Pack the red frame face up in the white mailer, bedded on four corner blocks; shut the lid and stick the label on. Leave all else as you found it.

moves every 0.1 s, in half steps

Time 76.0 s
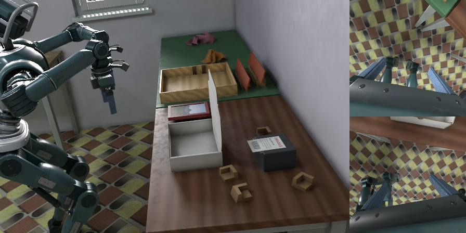C527 R424629544500600500539500408110e369594496 L403648655500600500538500408110e360595716

R500500500500500500492 L500500500500500500460
L490500515500496500460
R500500500500500500478 L471502540500492500460
L455502566500486500460
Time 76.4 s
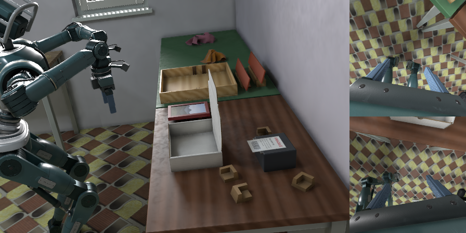C527 R424629544500600500539500408089e369594496 L399648660500600500542500409085e357595720

R500500500500500500482 L444502583500482500460
R500500500 L438502592500480500460
R500500500500500500483 L436502593500480500461
L435502595502480501500
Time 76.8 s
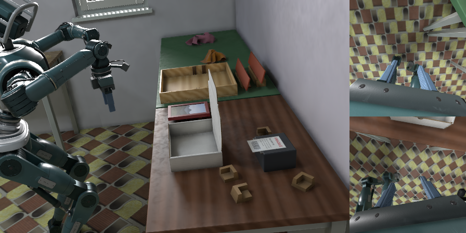C527 R424629544500600500539500408063e369594496 L386649680501600499555499416049e340597735

R500500500500500500483 L435502595502480501500e398502557
L435502595500480500500
R500500500500500500482 L436502593499480502500
L438502592501480503500
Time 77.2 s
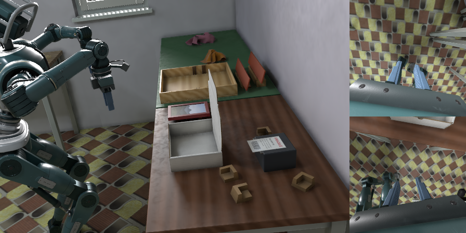C527 R424629544500600501539500408036e369594496 L373649700500600499566499425032e318599746

R500500500500500500492 L441502586502482501500
L450502573500486500500
L465500551500488500500
L482500529
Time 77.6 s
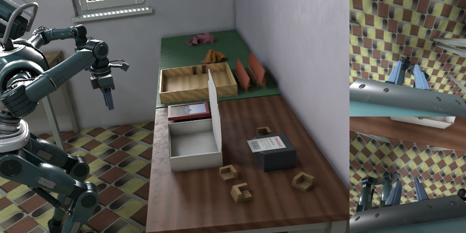C527 R424629544500600501539500408033e369594496 L363649713501600500574499432032e299602750

hold
hold
hold
hold
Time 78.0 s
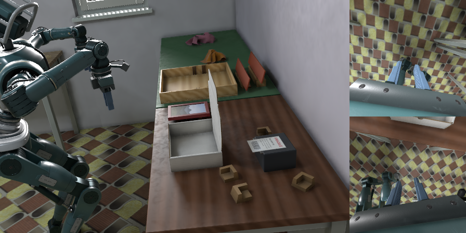C527 R424629544500600501539500408033e369594496 L363649714500600500574500432032e298602750

B502498499
B505495497
B509491495
B512487493
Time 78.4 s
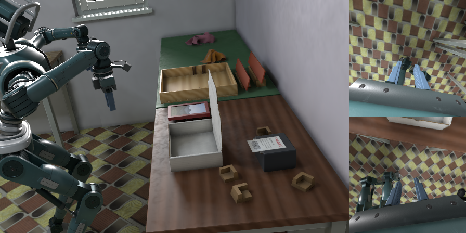C527 R426629541500600500538500408033e371594494 L367649712500600500573500432032e301602749

B515483490
B518480488
B521477487
B524474486
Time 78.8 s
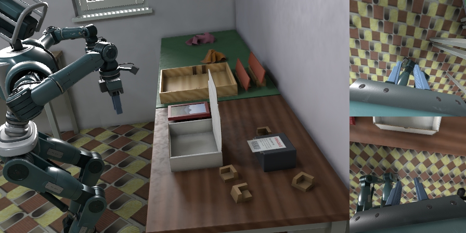C527 R434629532500600500535500406033e377594487 L381649705500600500571500429032e315602744

B527471484
B529469482
L500500500 B531467481
B532465480
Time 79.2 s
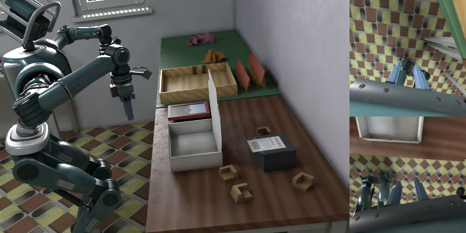C527 R447629518500600501530500405033e386594477 L403649693500600500567500426032e338602736

B534463479
B535461478
B536460477
B537459477
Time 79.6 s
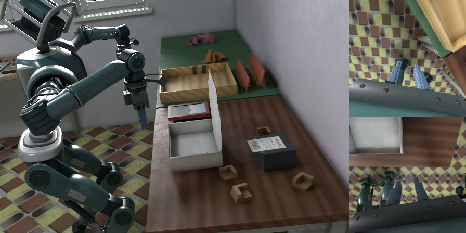C527 R460629499500600501523500403033e397594462 L428649677500600500562500421032e366602724

B537459477
B537459477
B537460477
B537460477
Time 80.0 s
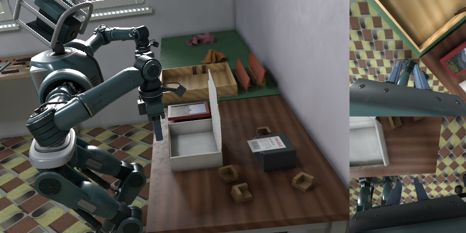C527 R473629478500600501517500401033e408594446 L453649658500600500556500417032e394602710

B536461478
B534462478
B532464479
B531466481
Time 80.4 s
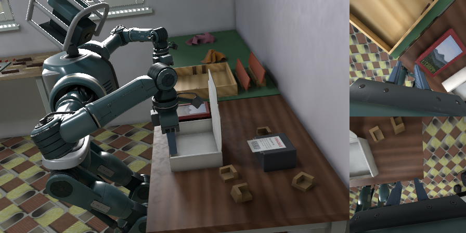C527 R483629459500600501510500401033e416594431 L475649639500600500551500414032e420602694

B529469482
B527471484
B524474485
B521477487
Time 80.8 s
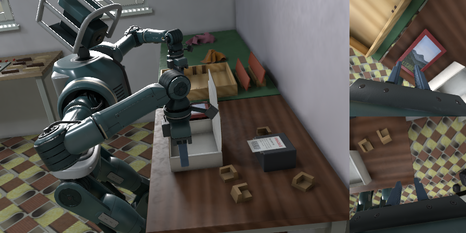C527 R490629444500600501506501400033e422594418 L490649624500600500547500412032e439602682

B518480488
B516483490
B513487492
B509490495
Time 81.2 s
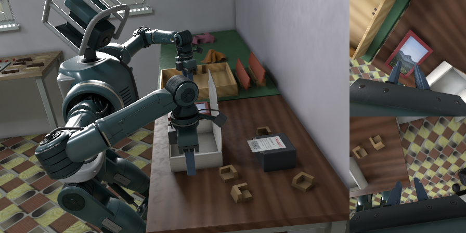C527 R494629435500600501503501400033e426594411 L499649616500600500544500410032e450602673

B505494497
hold
hold
hold
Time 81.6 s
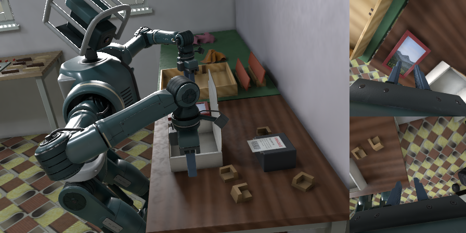C527 R494629434500600500503500400033e426594409 L500649615500600500544500410032e452602672

hold
R502504505504502500500
R505506515511504500500
R511510526518506498500
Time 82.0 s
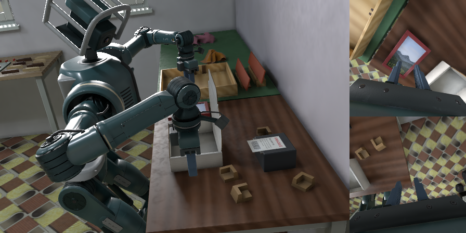C527 R495630436501600506501506400033e426595409 L500649615500600500544500410032e452602672

R516512536525510497500
R519514546533514498500
R525512557541516499500
R530508567549520500500
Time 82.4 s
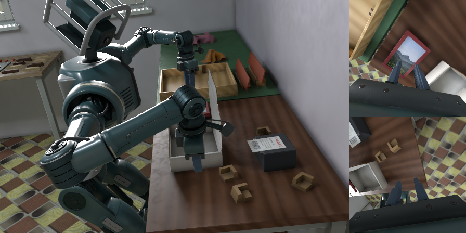C527 R500633447504595531491531405033e428599408 L500649615500600500544500410032e452602672

R535500574555526502500
R541490581562530507500
R549480584567534511500
R557470580573538516500
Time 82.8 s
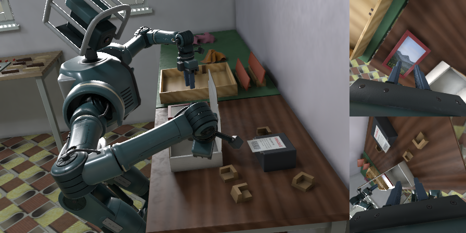C527 R509630463510572568469568433033e432606408 L500649614500600500544500410032e452602672

R565458575577542522500e523534502 Le498500499
R576448564583544530500e526536504
R587442551586546538500e534534507
R598444534587548547500e535538509
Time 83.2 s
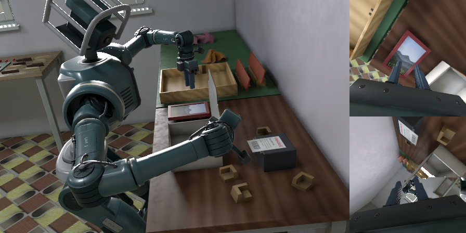C527 R525619476525525593438578495033e438614409 L500649615500600500544500410032e452602672

R607448516588548556500e538540513
R618464501590546565500e539540515
R628484486590544572500e547532518
R632510476590542578500e548530521
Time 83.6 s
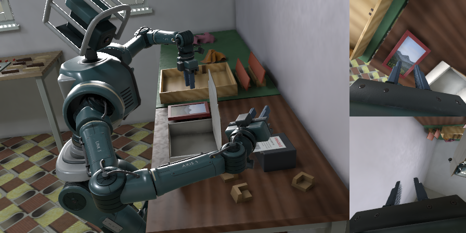C527 R551612475553485583420524555033e447622412 L500649614500600500544500410032e452602672

R631540472587540585500e551528524
R627572472585538591500e554524527
R616596477580538591500e551520529
R602616482577536594500e552518531
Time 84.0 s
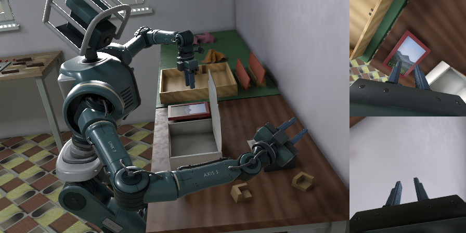C527 R577628470583487555450439561033e458627418 L500649614500600500544500410032e452602672

R584628488574536596500e550514532
R565632493571536594500
R546628499565538592500
R529616498560540588500e546490531
